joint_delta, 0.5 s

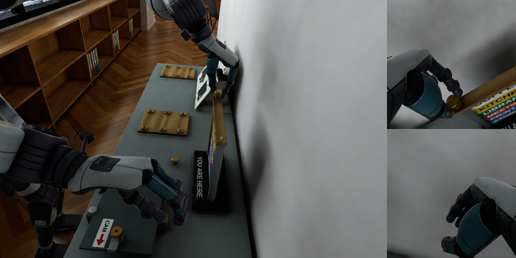R joints 15 105 -40 122 -24 -56 133, 579 -624 274, 59 -27 -76, 69 -32 65, 29, tips 21 33 153, 30 83 154, 6 83 155. L joints 109 8 -99 83 60 -67 72, 777 -207 309, 0 0 -100, -98 19 0, 0, tips 6 -44 154, 38 -70 156, 9 -55 88. Torso joints 532. Base. Camera 555 -896 663, 17 79 -58, 98 -16 7

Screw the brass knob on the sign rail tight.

R500500500500500500500499t500500500i500500500 L499500499500499501500515t511512499i490489499m500500499 B500500500
